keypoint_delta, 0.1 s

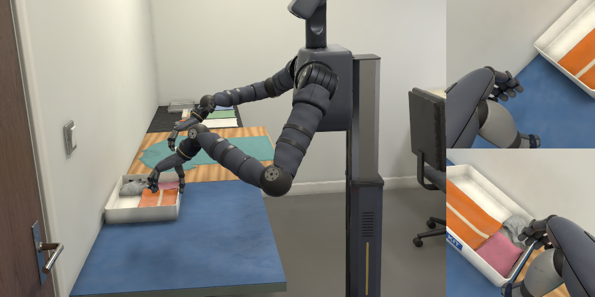R -199 580 2180, -10 97 -21, -94 -16 -30, 70, tips 15 4 124, 21 89 125, 4 89 125, -12 89 121, -28 91 109. L -215 587 1698, -8 100 1, 98 8 -17, 70, tips 15 -4 124, 21 -89 125, 4 -89 125, -12 -89 122, -27 -88 110. Base. Camera 748, -1 26 97, 100 6 0

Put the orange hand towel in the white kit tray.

R539483484493500510499504522t500501500i500500500m500500500r500500500l500501500 L542484492501500501492497498t500500500i500499500m500500500r500500500l499496499
